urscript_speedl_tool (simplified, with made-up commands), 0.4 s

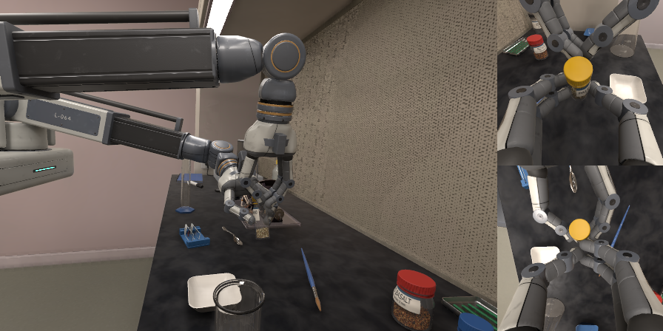R 35 116 450, -4 98 21, 96 -2 29, 0, tips 0 -4 141, 12 7 145, -12 7 144. L 28 160 476, 42 42 -80, -90 7 -43, 21, tips 0 18 145, 12 -21 145, -12 -19 147. Camera 268, 1 12 99, 100 -5 0

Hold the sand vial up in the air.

right: speedl(in_tool([0.000, 0.000, 0.000, 0.00, 0.00, 0.00]), a=5)
right: rq_move(174)
right: set_thumb([0.000, -0.030, 0.004])
right: set_index([0.000, 0.035, 0.002])
right: set_middle([0.000, 0.025, 0.002])
left: speedl(in_tool([0.000, 0.000, 0.000, 0.00, 0.00, 0.00]), a=5)
left: rq_move(243)
left: set_thumb([0.000, 0.000, 0.000])
left: set_index([0.000, 0.000, 0.000])
left: set_middle([0.000, 0.000, 0.000])
